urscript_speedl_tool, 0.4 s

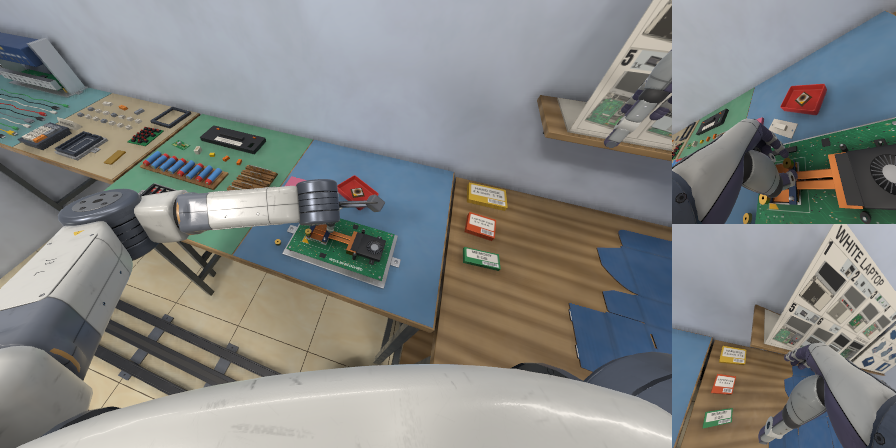R 416 197 325, 0 100 0, 73 0 68, 96, tips 15 -12 123, 21 106 124, 4 106 125, -13 107 122, -28 104 102. L -14 503 373, 1 100 0, 2 0 -100, 10, tips 15 -29 125, 15 -65 126, 7 -43 74, -10 -40 66, -21 -39 60. Base. Head -5 54. Camera 564, 0 81 59, 100 0 0

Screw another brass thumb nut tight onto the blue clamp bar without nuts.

speedl(in_tool([0.000, 0.000, 0.000, 0.00, 0.00, 0.00]), a=5) # right
rq_move(0) # right
set_thumb([0.000, 0.000, 0.000]) # right
set_index([0.000, 0.000, 0.000]) # right
set_middle([0.000, 0.000, 0.000]) # right
set_ring([0.000, 0.000, 0.000]) # right
set_little([0.000, 0.000, 0.000]) # right
speedl(in_tool([0.001, 0.002, 0.000, -0.01, -0.02, -2.23]), a=5) # left
rq_move(227) # left
set_thumb([0.000, 0.000, 0.000]) # left
set_index([0.000, 0.000, 0.000]) # left
set_middle([0.000, 0.000, 0.000]) # left
set_ring([0.000, 0.000, 0.000]) # left
set_little([0.000, 0.000, 0.000]) # left
set_base([0.000, 0.000, 0.000])
set_head([0.00, 0.00])
